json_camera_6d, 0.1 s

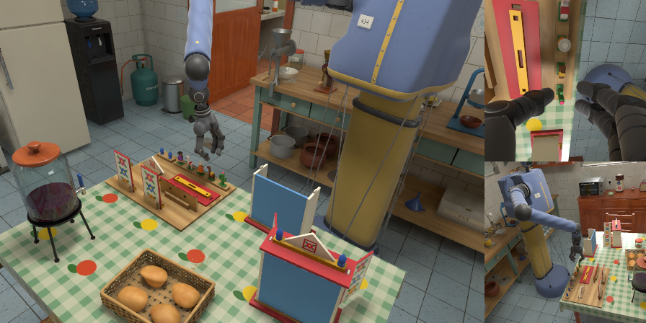R -126 -34 1355, 12 81 58, 60 -52 61, 30, tips 0 -27 176, 15 26 178, -15 26 178. Base. Camera 880, 6 -84 -55
{"arm": {"position": [-0.126, -0.034, 1.355], "rotation": [-0.793, -0.275, 0.544, 0.598, -0.521, 0.609], "gripper": 0.030, "thumb": [0.000, -0.027, 0.176], "index": [0.015, 0.026, 0.178], "middle": [-0.015, 0.026, 0.178]}, "base": [0.000, 0.000, 0.000]}

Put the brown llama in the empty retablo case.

{"arm": {"position": [-0.129, -0.024, 1.362], "rotation": [-0.798, -0.283, 0.533, 0.594, -0.521, 0.613], "gripper": 0.032, "thumb": [0.000, -0.028, 0.177], "index": [0.015, 0.026, 0.178], "middle": [-0.015, 0.026, 0.178]}, "base": [0.000, 0.000, 0.000]}
